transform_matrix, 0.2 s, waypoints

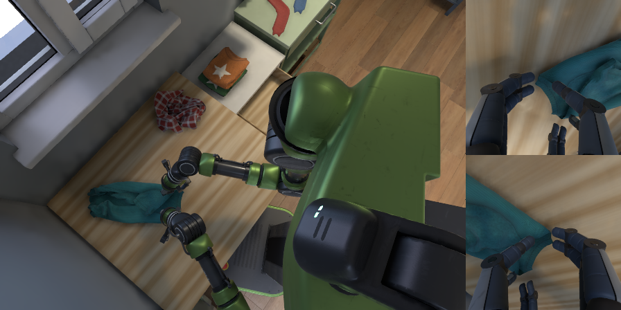R 403 -150 799, 6 6 -100, -70 -71 -8, 27, tips 0 -22 145, 12 22 146, -12 22 146. L 373 -32 802, 8 -3 -100, 96 -27 8, 27, tips 0 22 145, 12 -22 146, -12 -22 146. Base. Camera 180 4 1918, 3 -28 -96, -98 -20 3
right matrix: 0.716 -0.695 0.056 0.403 -0.698 -0.714 0.058 -0.150 0.000 -0.081 -0.997 0.799; gripper: 0.027; thumb: 0.000 -0.022 0.145; index: 0.012 0.022 0.146; middle: -0.012 0.022 0.146
left matrix: 0.275 0.958 0.078 0.373 0.961 -0.274 -0.027 -0.032 -0.005 0.082 -0.997 0.802; gripper: 0.027; thumb: 0.000 0.022 0.145; index: 0.012 -0.022 0.146; middle: -0.012 -0.022 0.146
base: 0.000 0.000 0.000

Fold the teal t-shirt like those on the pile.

right matrix: 0.717 -0.695 0.057 0.403 -0.697 -0.715 0.058 -0.150 0.000 -0.081 -0.997 0.787; gripper: 0.030; thumb: 0.000 -0.024 0.145; index: 0.012 0.023 0.146; middle: -0.012 0.023 0.147
left matrix: 0.275 0.958 0.078 0.372 0.961 -0.274 -0.030 -0.032 -0.007 0.084 -0.996 0.789; gripper: 0.030; thumb: 0.000 0.024 0.145; index: 0.012 -0.023 0.146; middle: -0.012 -0.023 0.146
